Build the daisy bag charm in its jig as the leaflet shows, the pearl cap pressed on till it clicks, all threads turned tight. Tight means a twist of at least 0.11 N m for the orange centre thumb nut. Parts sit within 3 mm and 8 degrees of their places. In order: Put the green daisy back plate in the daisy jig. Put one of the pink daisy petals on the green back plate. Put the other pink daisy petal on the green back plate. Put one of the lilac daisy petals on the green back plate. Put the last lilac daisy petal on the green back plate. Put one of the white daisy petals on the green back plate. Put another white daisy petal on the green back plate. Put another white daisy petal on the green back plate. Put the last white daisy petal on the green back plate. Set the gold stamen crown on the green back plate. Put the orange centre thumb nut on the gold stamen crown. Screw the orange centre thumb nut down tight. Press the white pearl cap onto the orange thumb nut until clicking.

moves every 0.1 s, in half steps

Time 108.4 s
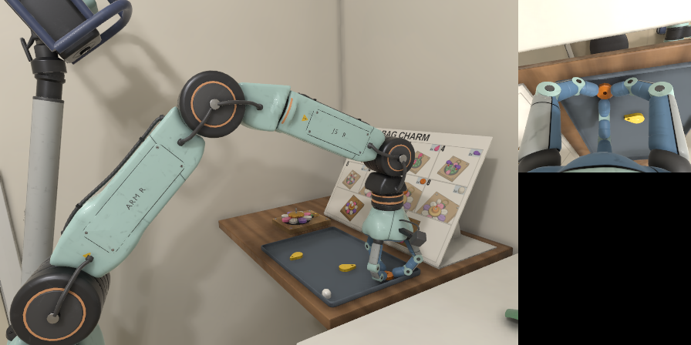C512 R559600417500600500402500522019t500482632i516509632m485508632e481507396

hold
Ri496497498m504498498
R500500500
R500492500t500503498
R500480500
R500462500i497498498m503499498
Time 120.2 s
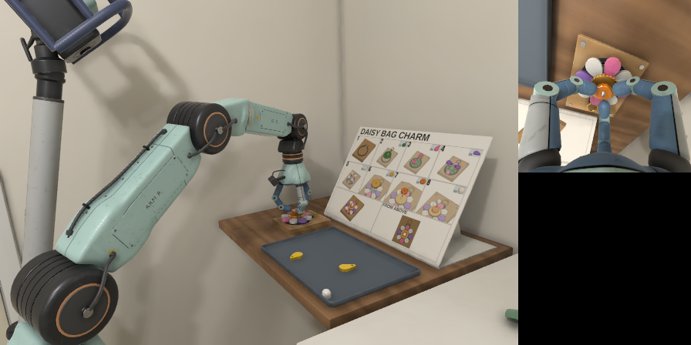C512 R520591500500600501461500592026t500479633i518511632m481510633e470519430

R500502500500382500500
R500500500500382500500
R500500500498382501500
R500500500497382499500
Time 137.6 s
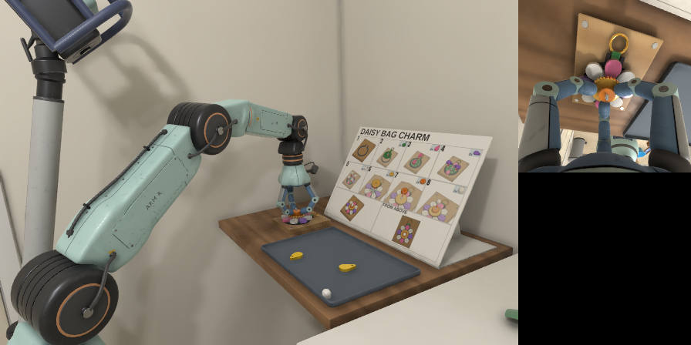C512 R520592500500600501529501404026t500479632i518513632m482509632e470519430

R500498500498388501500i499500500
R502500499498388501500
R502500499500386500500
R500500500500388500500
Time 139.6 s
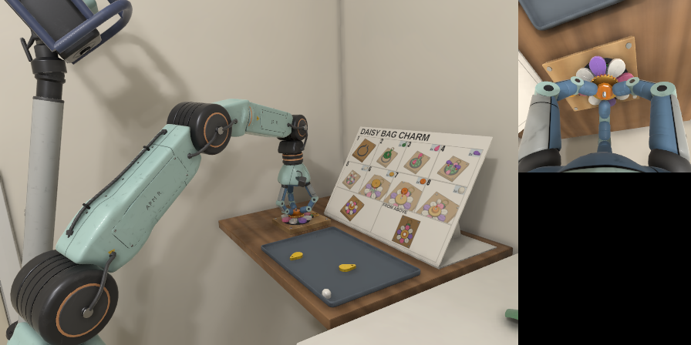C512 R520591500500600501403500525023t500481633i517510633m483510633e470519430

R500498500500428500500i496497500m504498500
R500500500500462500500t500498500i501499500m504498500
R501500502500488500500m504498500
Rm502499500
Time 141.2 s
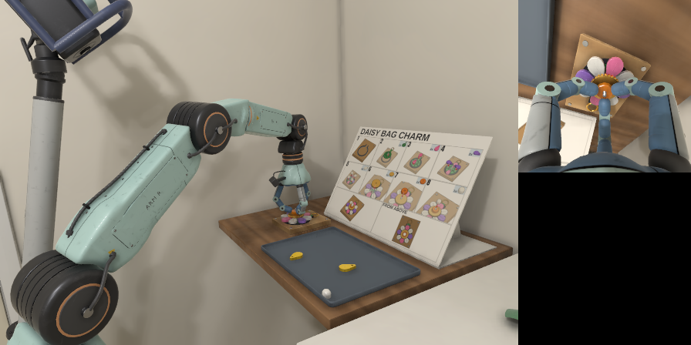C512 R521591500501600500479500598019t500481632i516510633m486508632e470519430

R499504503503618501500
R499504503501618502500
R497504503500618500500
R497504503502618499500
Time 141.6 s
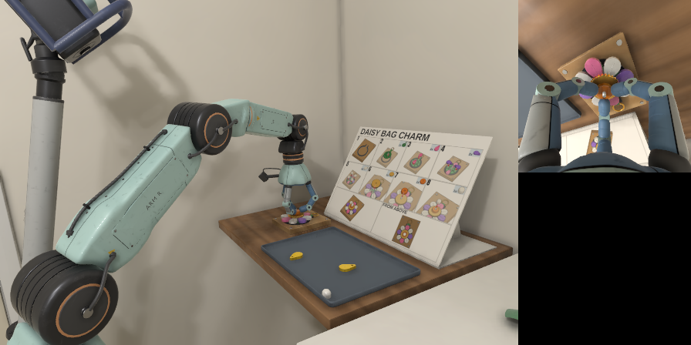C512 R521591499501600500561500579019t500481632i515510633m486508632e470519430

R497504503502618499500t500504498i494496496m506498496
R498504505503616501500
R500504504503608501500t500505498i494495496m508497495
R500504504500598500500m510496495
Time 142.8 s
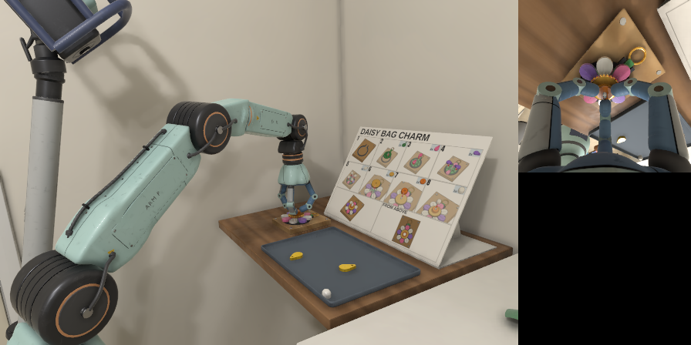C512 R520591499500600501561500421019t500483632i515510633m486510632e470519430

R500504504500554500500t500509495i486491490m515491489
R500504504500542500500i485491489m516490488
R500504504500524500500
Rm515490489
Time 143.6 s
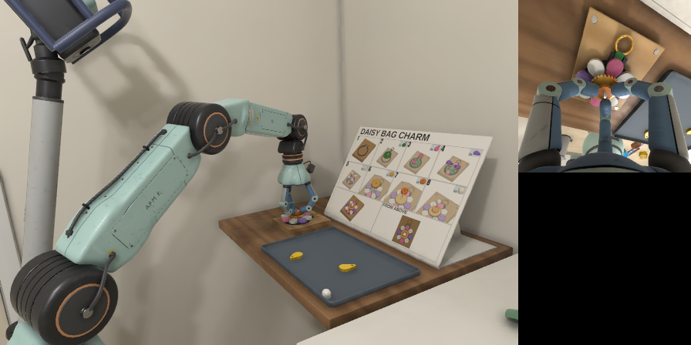C512 R520591499500600500533500406019t500483632i515510633m486510632e470519430

R500504504502572499500
R501504504500588500500t500507496i488494492m511492492
R501504504500580500500t500502499i495498498m504497498
R501504504502558499500t500499500i501501500m499500500
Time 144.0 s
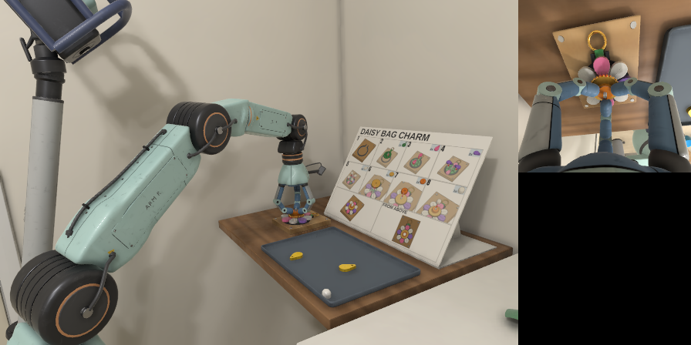C512 R520591500501600500472500404019t500483632i516509633m486511632e470519430

R501504504500508500500t500496500i502502500m497501500
R501504502500456500500i502502500m496500500
R499502503500414500500i502502500
R500500500498392501500
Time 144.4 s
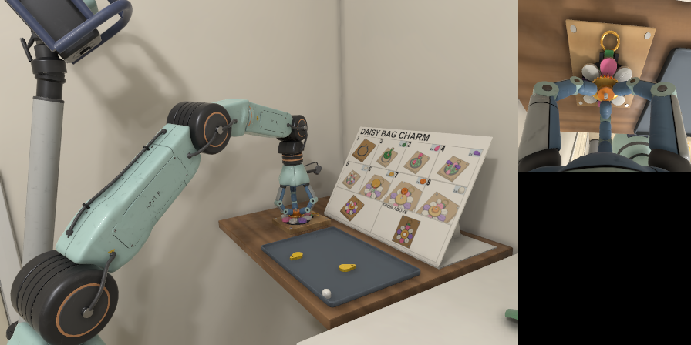C512 R520592500500600501511501401026t500479632i518512633m483511632e470519430

R501498502498384501500i501500500
R500498500500384500500t500505500i496496499m503497500
R500500500500400500500m499499500
R500500500500424500500i496497500
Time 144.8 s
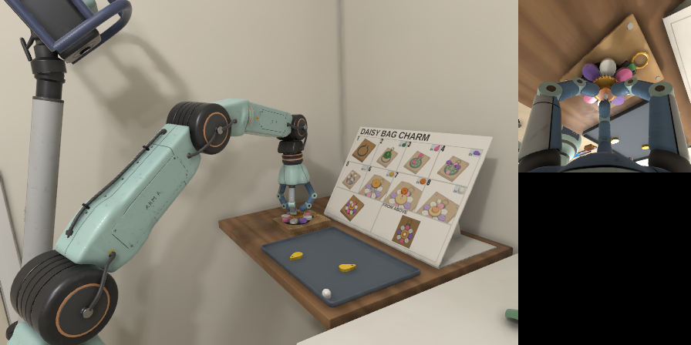C512 R520591500501600501577500437021t500483632i516509632m482510633e470519430

R501500502498458501500t500503500i501500500
R500500500t500503500
R500500500500498500500t500503500
Rt500502498i494497497m505497497
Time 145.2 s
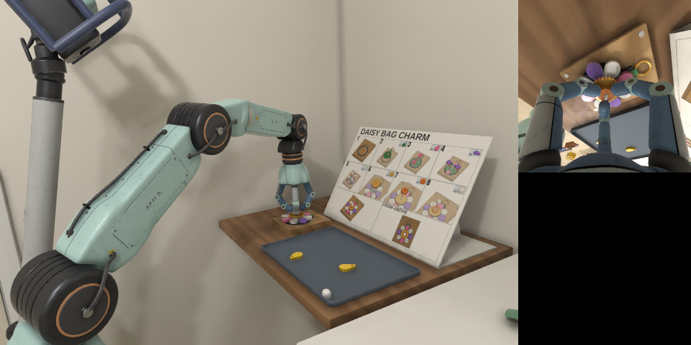C512 R520591500500600500585500447021t500485633i517509633m481511633e470519431

Rt500505496i488493493m511494494
Rt500508493i485491490m515492490
R500502500500504500500
R500502500500526500500t500509493
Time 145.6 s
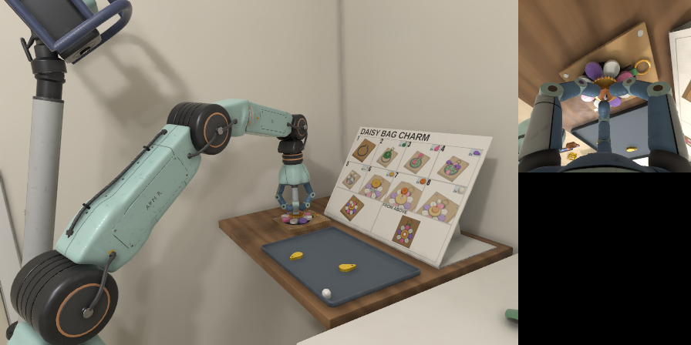C512 R520591500501600500583500444019t500484632i515507632m482510632e470519430

R500504500500550500500i486493491m514493491
R500504500500560500500
R500504500500560500500
R500504500500552500500
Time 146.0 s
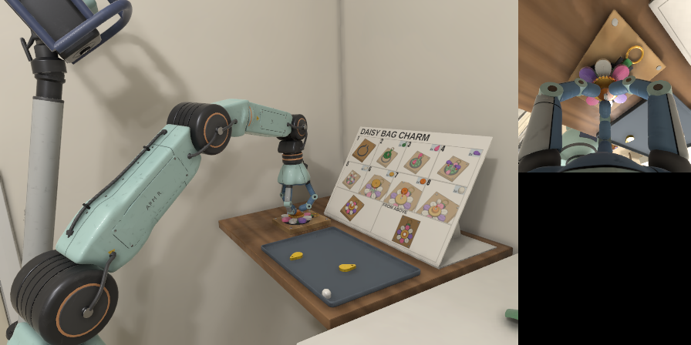C512 R520591500501600500553500415019t500484632i517506632m483511632e470519431

R499504498501540502500i484496490m512491491
R499504498501524502500
hold
Ri482499490m511488491
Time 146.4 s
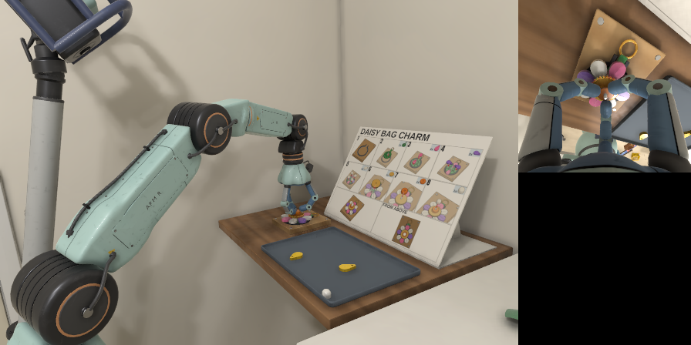C512 R521591500500600501540500408019t500485632i517504632m484512632e470519430

hold
R498504501500504500500
R498504501500522500500
R498504501500540500500t500509494i481500490m510487491
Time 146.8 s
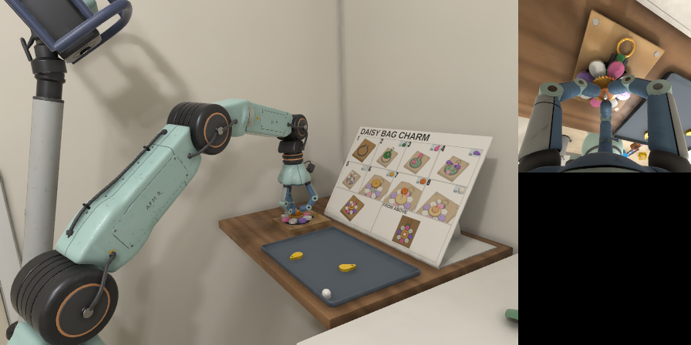C512 R521591500501600501530500405019t500485632i517504632m484512632e470519430

R498504501500550500500
R498504501500550500500
R498504501500544500500
R498504501500536500500i480502490m509486491
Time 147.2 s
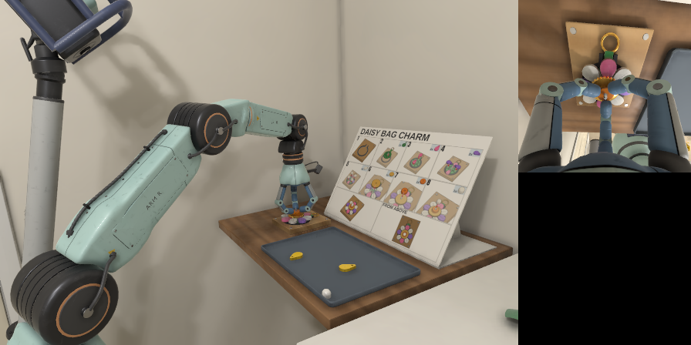C512 R521591500501600500497500400019t500485632i517504632m484512632e470519431

R498504501501520502500
Rm509485490
R496504501500502500500
hold
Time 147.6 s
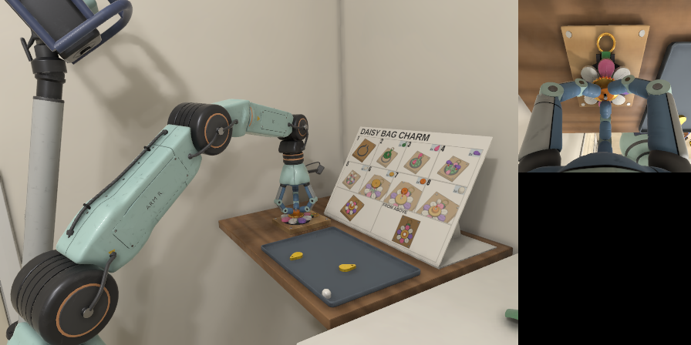C512 R521591500501600500492500400019t500485632i517504632m483511632e470519431

R500500500500500500500i480504490m510484490
hold
hold
hold
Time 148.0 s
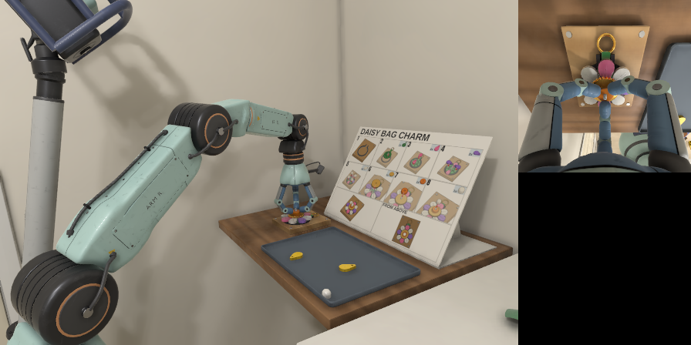C512 R521591500500600500493500400019t500485632i516504632m482511632e470519431

R500500500500500500500
Rm510484489
hold
hold
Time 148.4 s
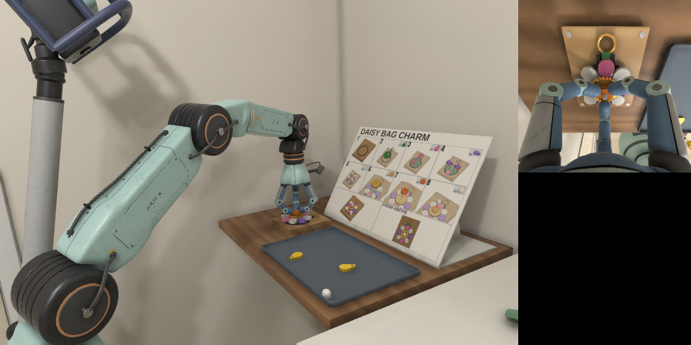C512 R521591500500600500493500400019t500485632i515505632m482511632e470519431

Ri482502490m511485489
R498502501t500504498i493499496m506493496
R496502500500504500500t500499500i501500500m501500500
R494504500t500497500i502501500m498501500
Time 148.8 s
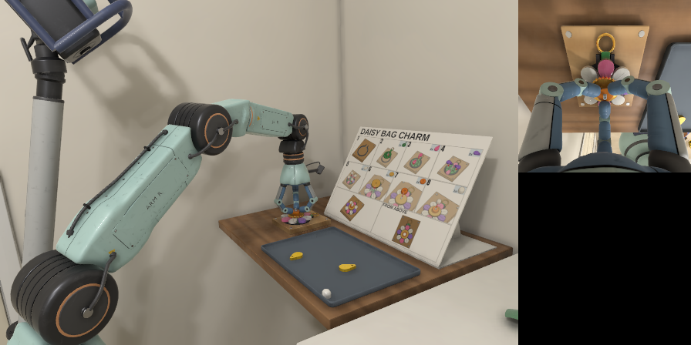C512 R521591500500600500493500400019t500485632i516505632m482510632e470519430

Rt500495500i504503500m496502500
R498502501
Rm499500500
Rt500498500i501502500m501499500
Rt500498500i500503500m502499500
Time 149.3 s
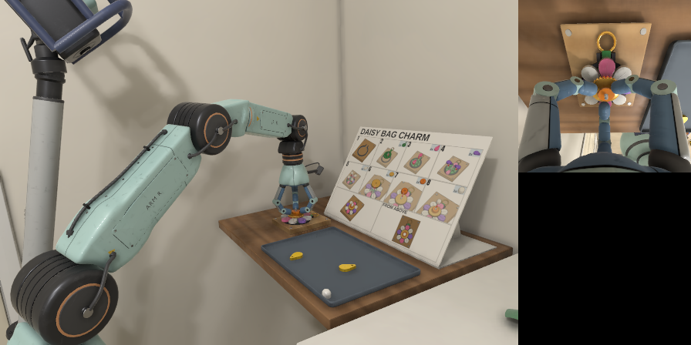C512 R520592500500600500492500400028t500479632i520509632m480511632e470519430

hold
hold
Ri500501500
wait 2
R499482498504500499500
R501468491507500495500
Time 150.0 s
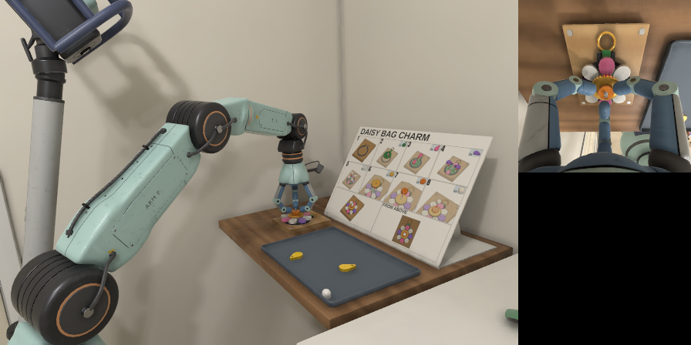C512 R520589500501600502492502400028t500478632i519510632m481511632e469518430

R502464459519498487500
R502472425529494481500
R499480400536492472500
R497492390538492465500
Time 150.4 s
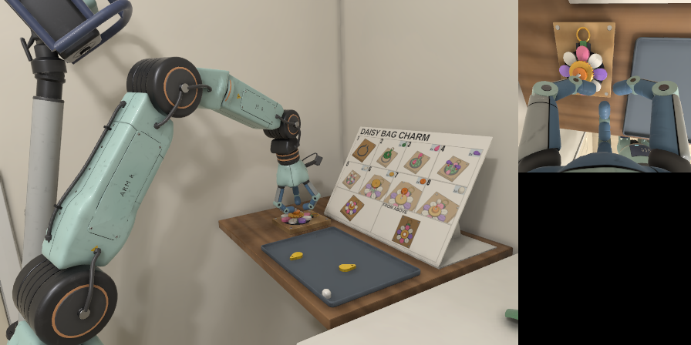C512 R521584484517595525498526403028t500478632i519510632m481511632e460498410

R495498382534492460500
R497502377524494457500
R499504377511496462500
R501506382498496471500
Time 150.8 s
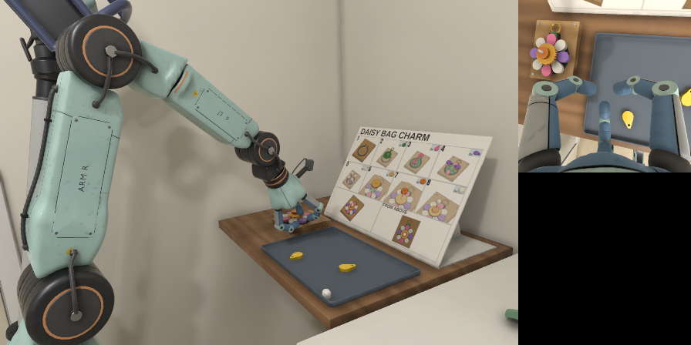C512 R522584458542581540512539409028t500478632i519511632m481511632e443486388

R505508381486498480500
R505508381479498484500
R507506382474498495500
R510506383470498505500
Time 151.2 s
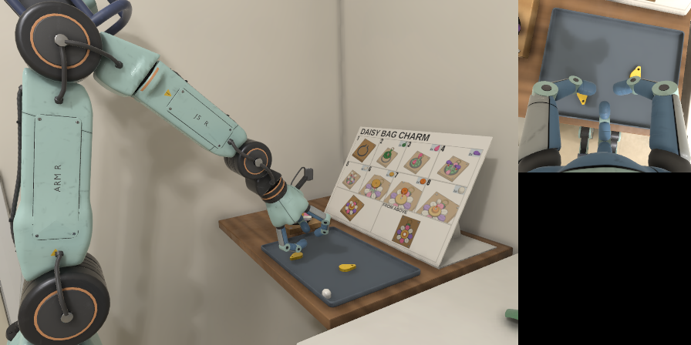C512 R523585433549582529517524404028t500478632i519511632m481511632e433483381

R514510384463498520500
R516512389460496536500
R518514399464496547500
R517518415471496554500
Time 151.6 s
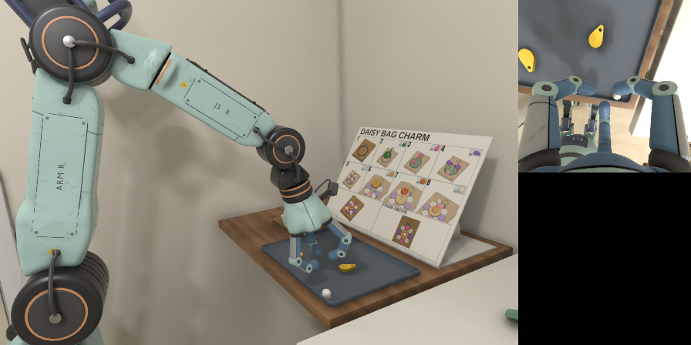C512 R526588410524597508517504402028t500478632i519511632m481511632e437484384

R514522439480496550500
R511526466489498538500
R505520485494500524500
R502510495
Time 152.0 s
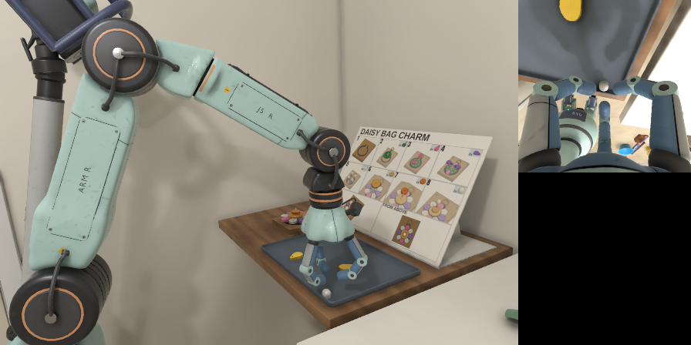C512 R527592403501600501519501402028t500478632i519511632m481511632e452488388

hold
hold
hold
R500514500
R497528499
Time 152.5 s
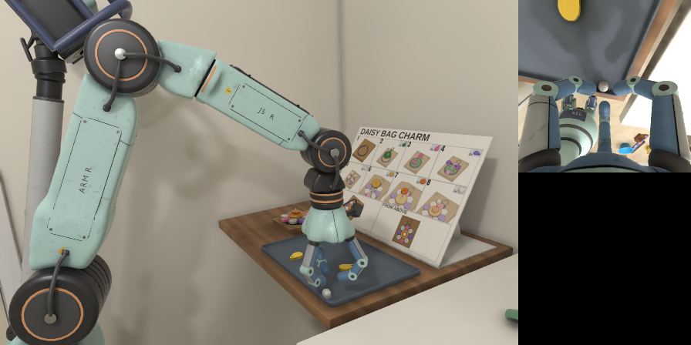C512 R527593403501600501519501402028t500478632i519511632m481511632e453489388

R499532498
R500526500
R500516500
hold
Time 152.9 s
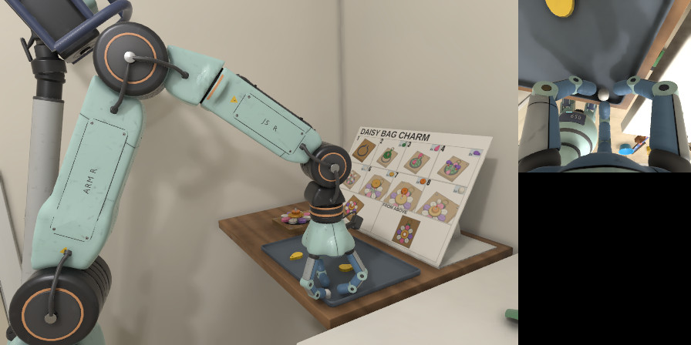C512 R527599403500600501518500402028t500478632i519511632m481511632e456490388

R506500504i500501501
R512502510
R513502512
R512500510
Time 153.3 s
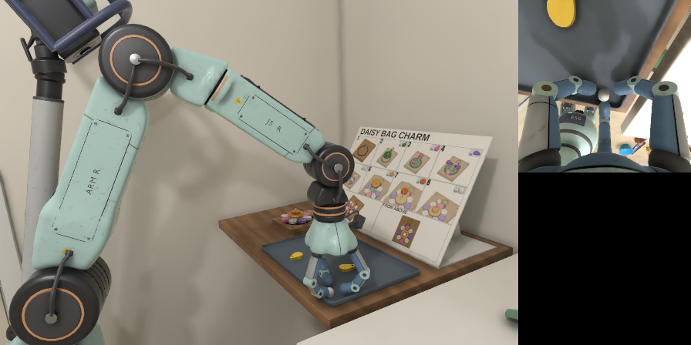C512 R529599405501600501518500402028t500478632i520511633m481511632e457491389

R509500507
R503498503498498501500
R497482499498496501500
R497470497500488500500t500503500i496498499m503498500
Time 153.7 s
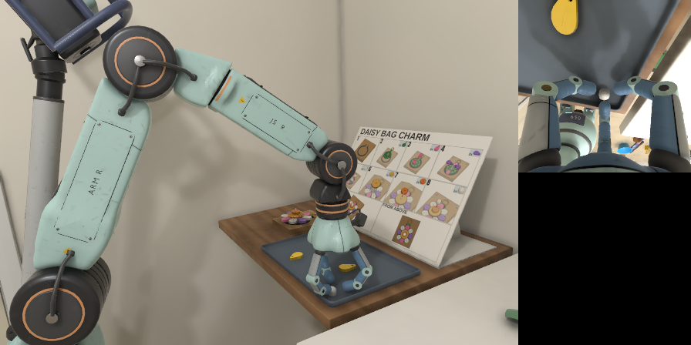C512 R530597406500600500520500402028t500478632i520512633m481511632e458491389

R497474497500456500500t500502499i496497498m504498498
R497486497501424502500t500503500i497498500m503498500
R495492498501416502500t500503499i496497498m504498498
R495494498500424500500t500501501i500500501m500500501
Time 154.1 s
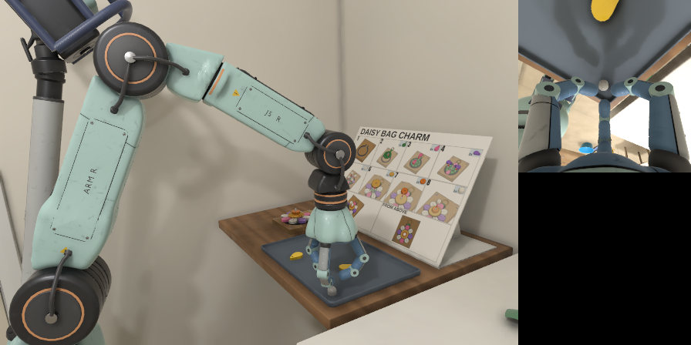C512 R529594405500600500561500421020t500481632i516509632m484509632e455490388

R497494497500444500500t500502499i495497498m504498498
R499496498500464500500t500499501i501501501m499501501
R499498498500482500500
Rt500499501
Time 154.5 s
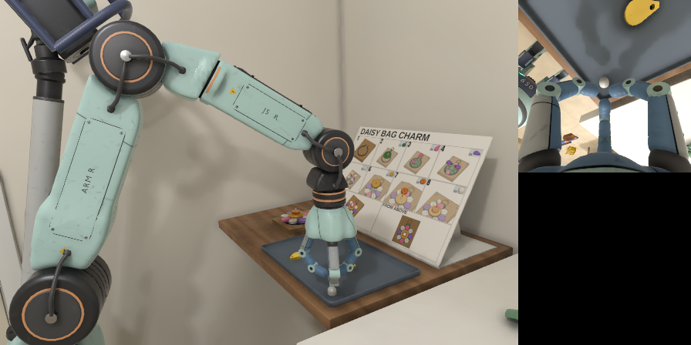C512 R529593404500600500582500443019t500482632i514508632m485509632e454489388

R500500500
hold
hold
hold
R502516499500508500500
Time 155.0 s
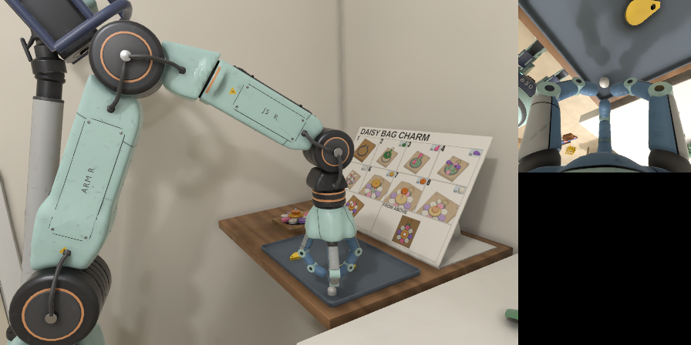C512 R529593404500600500582500442021t500481633i516509632m484509632e454489388

R503530501500516500500
R503534501500514500500
R500530500
R500518500
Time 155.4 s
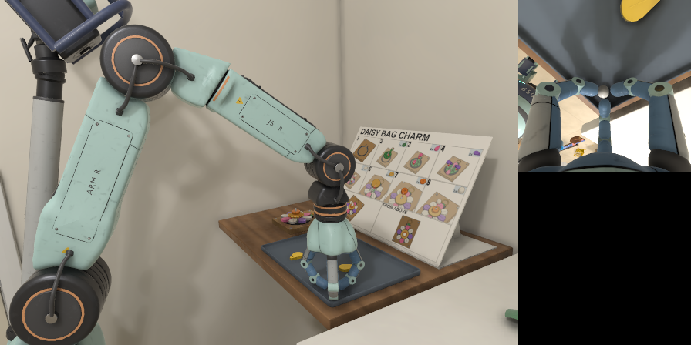C512 R529600404500600500577500436021t500481633i516509632m484509632e458491389

hold
hold
Rt500505500i496498500m504498500
hold
Rt500505500i496497500m504498500
